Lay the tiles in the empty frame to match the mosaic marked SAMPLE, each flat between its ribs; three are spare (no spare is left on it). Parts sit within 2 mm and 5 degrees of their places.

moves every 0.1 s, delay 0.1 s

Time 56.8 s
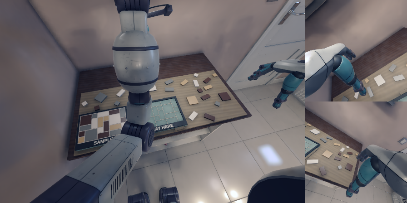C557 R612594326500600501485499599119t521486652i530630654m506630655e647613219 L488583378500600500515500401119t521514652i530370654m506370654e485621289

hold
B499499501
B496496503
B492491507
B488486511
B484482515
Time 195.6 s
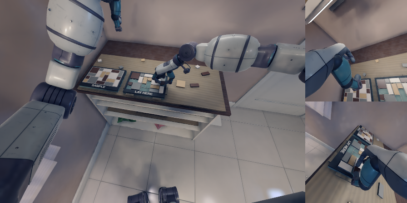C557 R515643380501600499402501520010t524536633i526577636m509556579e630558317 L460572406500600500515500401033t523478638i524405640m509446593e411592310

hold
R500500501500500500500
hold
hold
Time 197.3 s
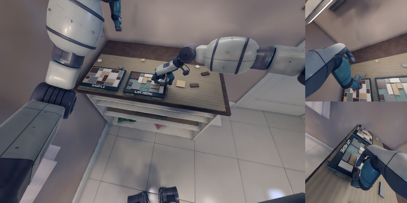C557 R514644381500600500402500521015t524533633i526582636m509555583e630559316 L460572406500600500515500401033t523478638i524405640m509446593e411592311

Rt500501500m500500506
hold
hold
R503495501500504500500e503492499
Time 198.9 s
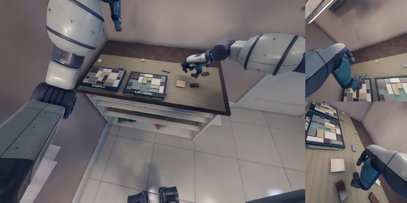C557 R563640398499600500434500576015t524533633i526584635m509554593e650550296 L460572406500600500515500401033t523478638i524405640m509446593e411592311

R556501521500520499500
R553505520500519499500
R548510517501519499500
R531514511501516499500
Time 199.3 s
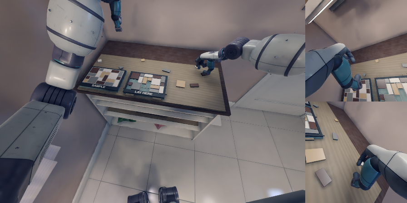C557 R585641407499600499457500590015t524533633i526584635m509554593e654550291 L460572406500600500515500401033t523478638i524405640m509446593e411592311

R515515506501511499500
R503510502500506499500e498500503
R500504501
hold
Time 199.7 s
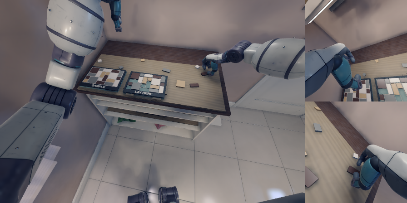C557 R594646410500600500473500596015t524533633i526584635m509554593e654551290 L460572406500600500515500401033t523478638i524405640m509446593e411592311

hold
hold
R499507500
R498512500500501500500
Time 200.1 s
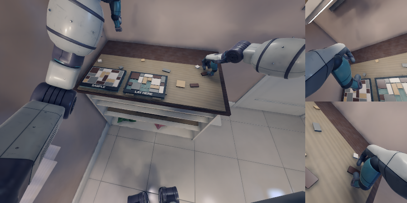C557 R594646410500600500474500597015t524533633i526584635m509554593e653551291 L460572406500600500515500401033t523478638i524405640m509446593e411592311

R498513500
R500508501t500501500i500499500
R500505500t500505500i501495500
R500503500
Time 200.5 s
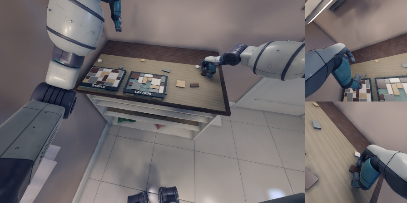C557 R593650410500600500475500597015t524533633i526583635m509554593e653553292 L460572406500600500515500401033t523478638i524405640m509446593e411592310

Ri501495500
Rt500497500i500495500
Rt500498500i500499500
Rt500501499i500498499m500500498
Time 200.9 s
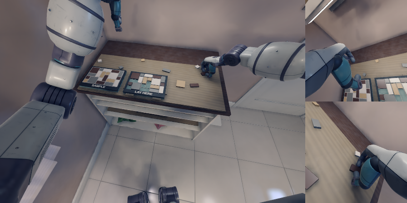C557 R593651410500600500475500597009t524536633i526578635m509554593e652553292 L460572406500600500515500401033t523478638i524405640m509446593e411592311

Rt501507498i501495498m500499496
Rt501507497i501494497
Rt501507497i501493497m500500496
R500497500m500500496
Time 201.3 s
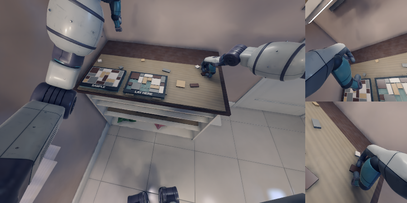C557 R593651410500600500475500597009t524536633i526577635m509553590e652553292 L460572406500600500515500401033t523478638i524405640m509446593e411592311

R500490500m500500496
R493480497500501500500m500500496
R481473493500502500500
R466474488500504500500m500500496
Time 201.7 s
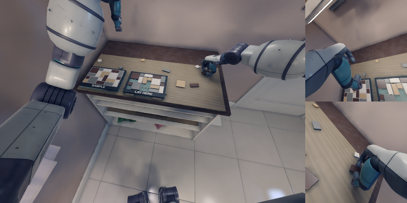C557 R592647409500600500475500597009t524536633i526577635m509553585e653552291 L460572406500600500515500401033t523478638i524405640m509446593e411592310

R454484484500506500500e495497508
R447494481500507500500m500500497
R445499480500507500500m500501498
R444500480500506500500
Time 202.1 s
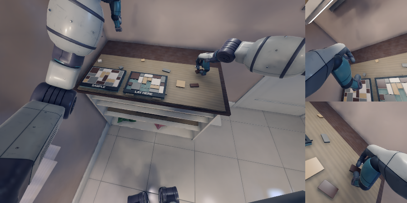C557 R576640404500600500482500598009t524536633i526577635m509554581e652551293 L460572406500600500515500401033t523478638i524405640m509446593e411592311

R444500480500506500500e482508522
R444500480500506500500m500501499e480507524
R445500480500506499500e477509526
R445501480499506499500e474512527
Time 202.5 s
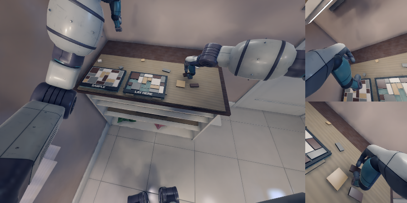C557 R554640396500600500491500600010t524536633i526577635m509555580e646554301 L460572406500600500515500401033t523478638i524405640m509446593e411592311

R445500480499507500500e471511528
R445500480500507500500e467512529
R444500480500506500500e464513529
R444500480500506500500e460514530
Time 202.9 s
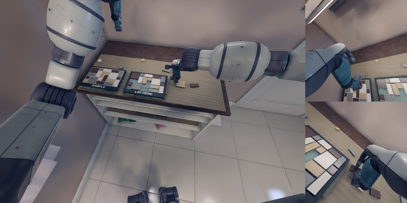C557 R532640388500600500501500600010t524536633i526577635m509555579e635559312 L460572406500600500515500401033t523478638i524405640m509446593e411592311

R444499481500506500500e458514529
R445501480500507499500e454515529
R445500480500507499500e452515527
R446501480500506499500e449514525
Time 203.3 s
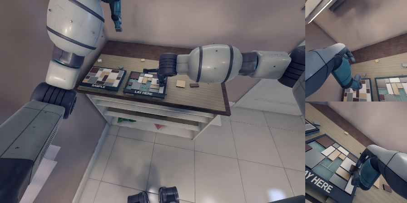C557 R510640380500600500510500600010t524536633i526577635m509555579e618565324 L460572406500600500515500401033t523478638i524405640m509446593e411592311

R449503481500506500500e450515521
R458506485500506500500e457513516
R473509490500505500500
R487508495
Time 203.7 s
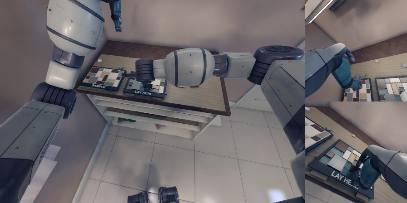C557 R490641372500600500519500598010t524536633i526577635m509555579e599571332 L460572406500600500515500401033t523478638i524405640m509446593e411592311

hold
R500502500500500500500
hold
R500500500
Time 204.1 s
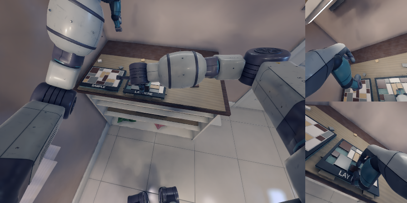C557 R486643371500600500521500598010t524536633i526577635m509555579e595573333 L460572406500600500515500401033t523478638i524405640m509446593e411592311

hold
hold
hold
R500502500500501500500
R500504500
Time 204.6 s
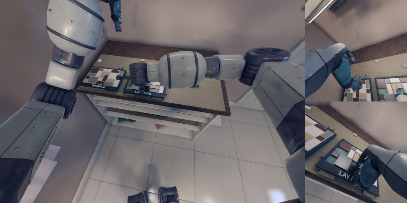C557 R486643371500600500521500598010t524536633i526577635m509555579e595573333 L460572406500600500515500401033t523478638i524405640m509446593e411592311

R500508500
R500510500t500505498i501494498
R500508500t500502499i500498499
R500504500t500499500i500501500
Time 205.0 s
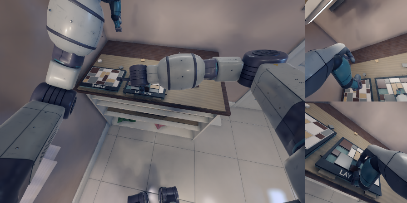C557 R486647371500600500522500598010t524536633i526577635m509555579e594575333 L460572406500600500515500401033t523478638i524405640m509446593e411592311

hold
R500499499t500498500i500502500
R500494500t500497500i499504500m500499503
R500491500i499505500m500500507
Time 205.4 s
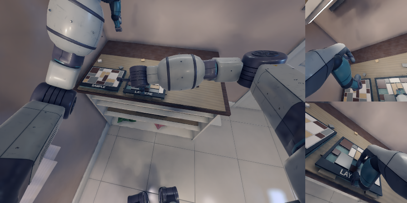C557 R486647371500600500522500598012t524534633i526579635m509555579e594575333 L460572406500600500515500401033t523478638i524405640m509446593e411592311

R500493500t500499500m500500507
Rm500500508
Rm500500507
Rm500499506
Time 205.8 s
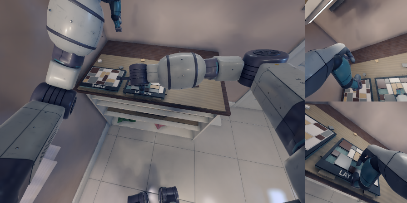C557 R486645371500600500522500598016t524533633i526583635m509555588e595574333 L460572406500600500515500401033t523478638i524405640m509446593e411592311

hold
R501496500e501495502
R503491501e503492502
R515487503e516489497
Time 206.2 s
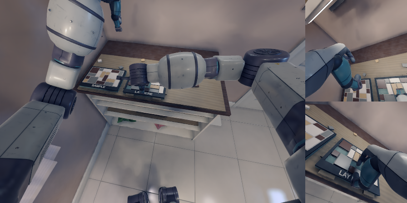C557 R486643371500600500522500598015t524533633i526583635m509554592e595573333 L460572406500600500515500401033t523478638i524405640m509446593e411592310

R534489505500498500500e533488489
R550494506500497500500e549486481
R558498507499496500500e554486476
R559498508499495500500e555485472
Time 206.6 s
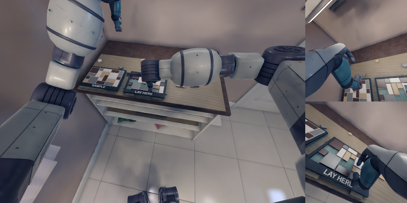C557 R500640373500600500519500598015t524533633i526583635m509554593e606569330 L460573406500600500515500401033t523478638i524405640m509446593e411592311

R559500508499495500500e555486468
R559500508500495500500e552486465
R559500508500495501500e548484464
R559500508500495501500e546484462
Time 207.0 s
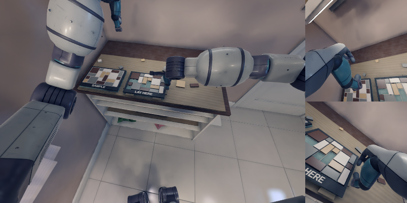C557 R524640376500600500512500599015t524533633i526583635m509554593e628563317 L460573406500600500515500401033t523478638i524405640m509446593e411592310

R559500508500495500500e543485461
R560500508500495500500e539486460
R560501508500496500500e536486460
R558503508500496500500e532486462
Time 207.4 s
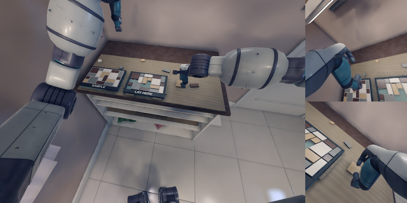C557 R548640379500600500505500600015t524533633i526583635m509554593e645557302 L460573406500600500515500401033t523478638i524405640m509446593e411592310

R554507507500495500500
R542513505500495500500
R524515503500497501500
R509513502500498500500
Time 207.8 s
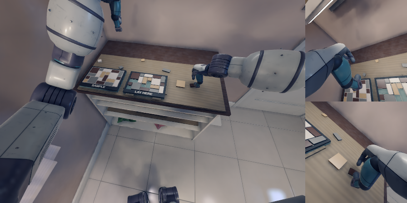C557 R567643382500600500498500600015t524533633i526583635m509554593e655553288 L460572406500600500515500401033t523478638i524405640m509446593e411592311

R502507501500499500500
hold
hold
hold
hold
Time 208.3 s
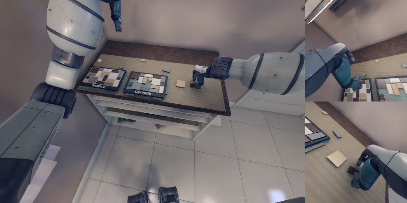C557 R569646382500600500497500600015t524533633i526583635m509554593e656554287 L460572406500600500515500401033t523478638i524405640m509446593e411592311

hold
hold
R500506500
R500511500500501500500
R500512499
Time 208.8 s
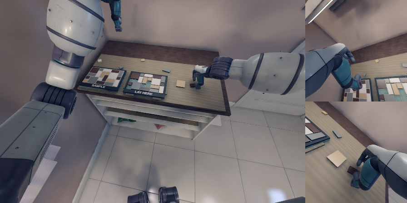C557 R569646382500600500497500600015t524533633i526583635m509554593e656554287 L460572406500600500515500401033t523478638i524405640m509446593e411592311

R500508500t500502500i500498500
R500505500t500505500i501495500
R500503500
Ri501495500
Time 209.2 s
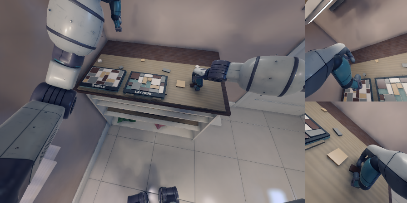C557 R569650382500600500498500600013t524534633i526581635m509554593e655555288 L460572406500600500515500401033t523478638i524405640m509446593e411592311

Ri501495500
Rt500498499i500499499
Rt500501498i500497498m500500498
Rt501504498i501495497m500499496
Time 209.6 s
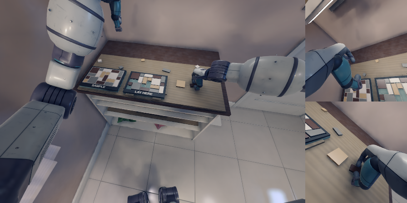C557 R569651382500600500498500600009t524536634i527578636m509554593e655555288 L460572406500600500515500401033t523478638i524405640m509446593e411592311

Rt501506498
Rt501507498i501493498m500500496
R500496500m500500496
R500490500m500500496
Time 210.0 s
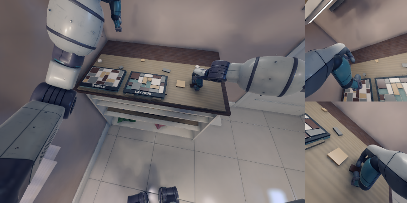C557 R569651382500600500498500600009t525536633i527577635m509553588e655556288 L460572406500600500515500401033t523478638i524405640m509446593e411592311

R493481500500496500500m500500496
R480474500500489500500e499490504
R465475500500482500500t500508497i501493497m500500496e494490512
R452484500500477500500
